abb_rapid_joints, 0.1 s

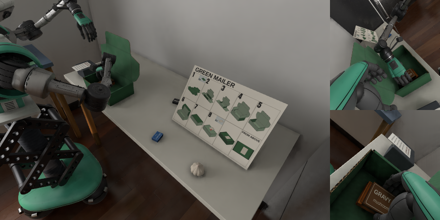R joints 63 39 -65 100 88 -66 -42, 460 -33 837, 1 1 -100, -2 100 1, 55, tips 14 11 125, 21 81 126, 4 81 125, -13 81 122, -28 78 110. L joints 82 43 -48 96 106 -89 -36, 484 107 1073, 0 -7 -100, -2 100 -7, 63, tips 15 -8 125, 21 -86 125, 4 -86 125, -13 -86 121, -28 -88 109. Torso joints 226. Base. Camera 25 -1007 1477, 54 52 -66, 70 -71 1
T_ROB_R: MoveAbsJ [63.2,39.3,-64.6,99.9,87.6,-66.0,-41.8], vmax, fine, tool0;
T_ROB_R: g_MoveTo 55.4;
T_ROB_R: Set_thumb [14.4,10.7,124.5];
T_ROB_R: Set_index [20.9,80.8,125.6];
T_ROB_R: Set_middle [3.7,81.3,125.2];
T_ROB_R: Set_ring [-12.9,81.4,121.5];
T_ROB_R: Set_little [-27.6,78.2,109.6];
T_ROB_L: MoveAbsJ [81.7,43.4,-47.9,95.9,106.3,-89.0,-36.3], vmax, fine, tool0;
T_ROB_L: g_MoveTo 62.6;
T_ROB_L: Set_thumb [14.9,-8.1,124.7];
T_ROB_L: Set_index [21.0,-85.7,125.5];
T_ROB_L: Set_middle [3.8,-85.7,125.2];
T_ROB_L: Set_ring [-12.6,-86.1,121.1];
T_ROB_L: Set_little [-27.6,-88.3,108.8];
Set_torso [226.0];
Set_base [0.0,0.0,0.0];

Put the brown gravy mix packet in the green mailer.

T_ROB_R: MoveAbsJ [63.2,39.3,-64.7,99.8,87.6,-66.0,-41.9], vmax, fine, tool0;
T_ROB_R: g_MoveTo 62.4;
T_ROB_R: Set_thumb [14.4,8.0,124.5];
T_ROB_R: Set_index [20.9,84.3,125.6];
T_ROB_R: Set_middle [3.7,85.4,125.2];
T_ROB_R: Set_ring [-12.9,84.3,121.5];
T_ROB_R: Set_little [-27.6,81.7,109.6];
T_ROB_L: g_MoveTo 62.8;
T_ROB_L: Set_thumb [14.9,-7.7,124.2];
T_ROB_L: Set_index [21.0,-86.5,125.5];
T_ROB_L: Set_middle [3.8,-86.0,125.2];
T_ROB_L: Set_ring [-12.5,-85.8,121.1];
T_ROB_L: Set_little [-27.4,-87.8,109.1];
Set_base [0.1,-0.1,0.0];
